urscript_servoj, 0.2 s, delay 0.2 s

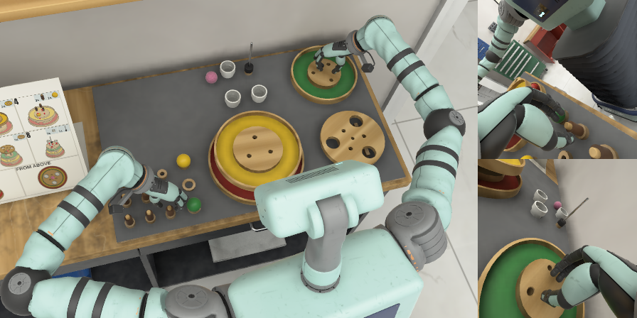R joints 70 65 -40 64 123 -81 -19, 659 -349 58, -2 -1 -100, 65 76 -2, 24, tips 12 21 105, 17 57 105, 3 58 105. L joints 70 81 -51 119 146 -83 -41, 415 194 77, 0 0 -100, 39 92 0, 27, tips 12 -20 105, 20 -60 105, 5 -59 106. Torso joints 136. Base. Camera -42 256 1226, 40 -20 -89, -36 -93 5
servoj([1.2272, 1.1303, -0.6953, 1.1138, 2.1419, -1.4212, -0.3363]) # right
rq_move(180) # right
set_thumb([0.012, 0.021, 0.105]) # right
set_index([0.017, 0.057, 0.105]) # right
set_middle([0.003, 0.058, 0.105]) # right
servoj([1.2153, 1.4075, -0.8956, 2.0701, 2.5473, -1.4564, -0.7085]) # left
rq_move(168) # left
set_thumb([0.012, -0.020, 0.105]) # left
set_index([0.020, -0.060, 0.105]) # left
set_middle([0.005, -0.059, 0.106]) # left
set_torso([0.136])
set_base([0.000, 0.000, 0.0000])

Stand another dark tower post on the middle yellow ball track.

servoj([1.2233, 1.1262, -0.6976, 1.1119, 2.1215, -1.4046, -0.3393]) # right
rq_move(179) # right
servoj([1.2162, 1.4066, -0.8963, 2.0694, 2.5475, -1.4574, -0.7072]) # left
rq_move(169) # left
set_thumb([0.012, -0.019, 0.105]) # left
